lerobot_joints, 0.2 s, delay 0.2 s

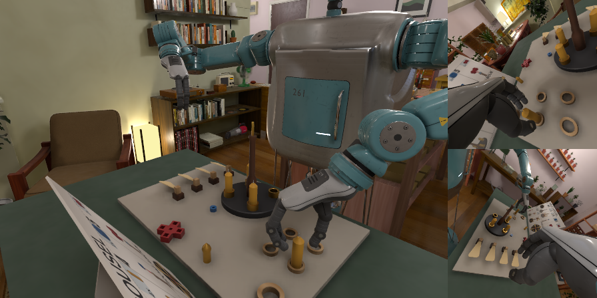R joints 59 73 -36 120 103 -75 -22, 407 -268 230, 0 0 -100, 42 91 0, 35, tips 15 22 124, 21 72 125, 4 72 125. L joints 104 54 -121 107 76 -28 16, 502 204 72, 0 0 -100, -71 70 0, 36, tips 15 -21 124, 24 -72 125, 6 -72 125. Torso joints 300. Base. Camera 842 392 382, -63 -69 -36, -74 68 -2
{"right_j1.pos": 58.8, "right_j2.pos": 73.1, "right_j3.pos": -35.9, "right_j4.pos": 120.5, "right_j5.pos": 103.1, "right_j6.pos": -75.1, "right_j7.pos": -22.3, "right_grip.pos": 37, "right_thumb_x.pos": 15.1, "right_thumb_y.pos": 21.6, "right_thumb_z.pos": 124.5, "right_index_x.pos": 21.1, "right_index_y.pos": 72.1, "right_index_z.pos": 125.2, "right_middle_x.pos": 4.2, "right_middle_y.pos": 71.9, "right_middle_z.pos": 125.3, "left_j1.pos": 104.4, "left_j2.pos": 54.1, "left_j3.pos": -120.9, "left_j4.pos": 107.3, "left_j5.pos": 75.6, "left_j6.pos": -28.3, "left_j7.pos": 15.7, "left_grip.pos": 38, "left_thumb_x.pos": 15.2, "left_thumb_y.pos": -20.7, "left_thumb_z.pos": 124.1, "left_index_x.pos": 23.7, "left_index_y.pos": -72.2, "left_index_z.pos": 125.1, "left_middle_x.pos": 5.9, "left_middle_y.pos": -71.9, "left_middle_z.pos": 125.5, "t1.pos": 300.3, "forward.pos": 0.0, "left.pos": 0.0, "turn_left.pos": 0.0}

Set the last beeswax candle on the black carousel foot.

{"right_j1.pos": 58.8, "right_j2.pos": 73.1, "right_j3.pos": -35.9, "right_j4.pos": 120.5, "right_j5.pos": 103.1, "right_j6.pos": -75.1, "right_j7.pos": -22.4, "right_grip.pos": 37, "right_thumb_x.pos": 15.2, "right_thumb_y.pos": 21.3, "right_thumb_z.pos": 124.5, "right_index_x.pos": 21.0, "right_index_y.pos": 71.3, "right_index_z.pos": 125.6, "right_middle_x.pos": 4.2, "right_middle_y.pos": 72.1, "right_middle_z.pos": 125.3, "left_j1.pos": 103.5, "left_j2.pos": 53.8, "left_j3.pos": -120.9, "left_j4.pos": 106.7, "left_j5.pos": 75.1, "left_j6.pos": -27.6, "left_j7.pos": 15.7, "left_grip.pos": 38, "left_thumb_x.pos": 15.3, "left_thumb_y.pos": -20.8, "left_thumb_z.pos": 124.1, "left_index_x.pos": 23.7, "left_index_y.pos": -71.7, "left_index_z.pos": 125.0, "left_middle_x.pos": 6.0, "left_middle_y.pos": -71.8, "left_middle_z.pos": 125.5, "t1.pos": 300.4, "forward.pos": 0.0, "left.pos": 0.0, "turn_left.pos": 0.0}
